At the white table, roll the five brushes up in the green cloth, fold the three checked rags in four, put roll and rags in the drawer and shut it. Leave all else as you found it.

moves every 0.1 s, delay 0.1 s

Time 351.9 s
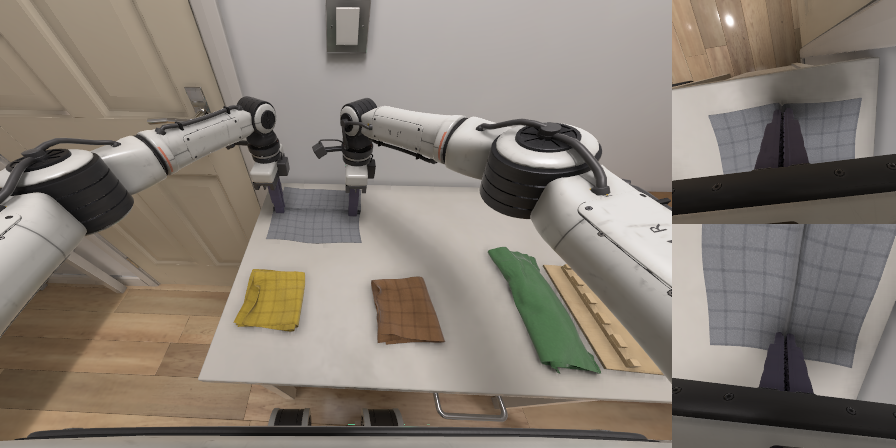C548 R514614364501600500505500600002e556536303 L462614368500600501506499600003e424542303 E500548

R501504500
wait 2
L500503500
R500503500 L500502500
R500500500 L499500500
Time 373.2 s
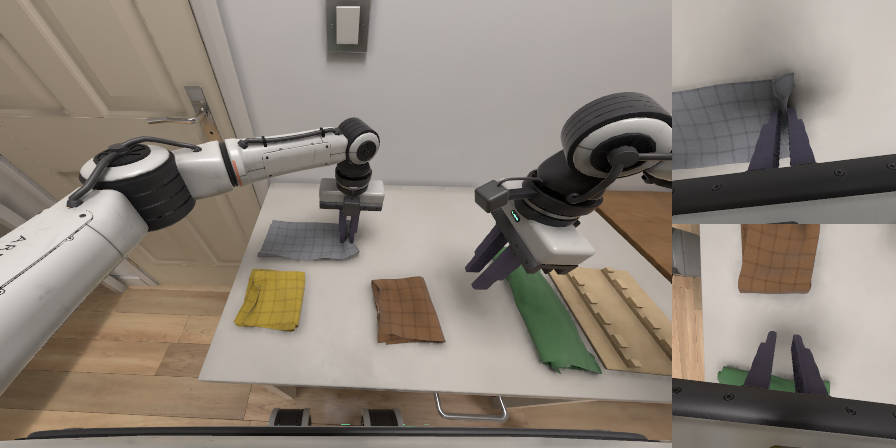C548 R565592300500600500505500600022e629519259 L509614340497600500600503495011e445542304 E500548

L500503499500500500500
L500503499500500500497
hold
L500503500499500500497
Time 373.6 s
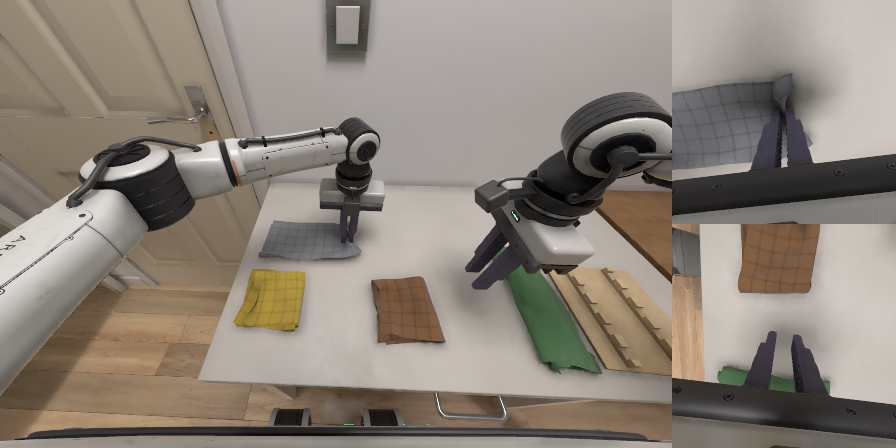C548 R565592300500600500505500600022e628519259 L509614340497600500600503495007e445542304 E500548

hold
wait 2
L499503500500500500497
L500500500
L499501500
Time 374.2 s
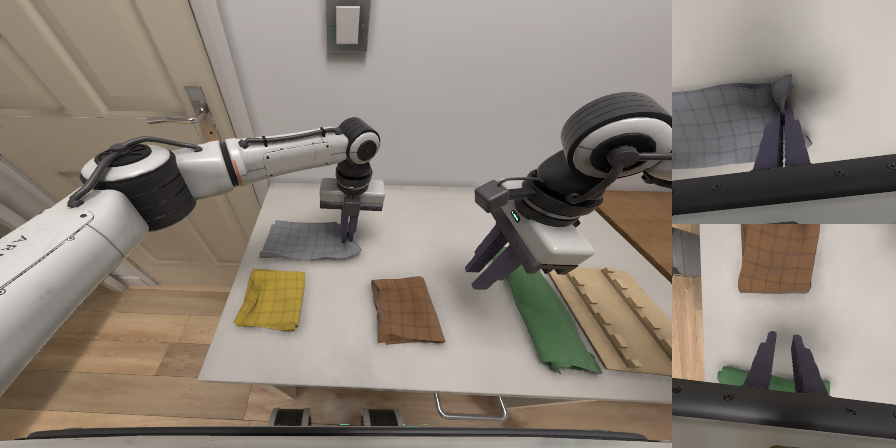C548 R565592300500600500505500600022e628519259 L509614340497600500600503495004e445542304 E500548

L499501500500500499500
L497496500500500498500
L496491500500499497500
L497486500500500496500
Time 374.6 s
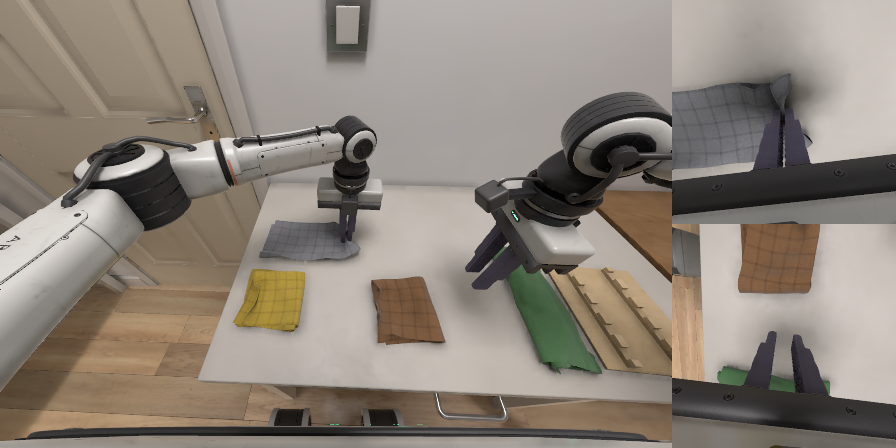C548 R565592299500600500505500600022e628519259 L508612339500600500600500495004e442541304 E500548

L496484500500500496500
L495484500500500496500
L495484500499500495500
L493485500499500494500
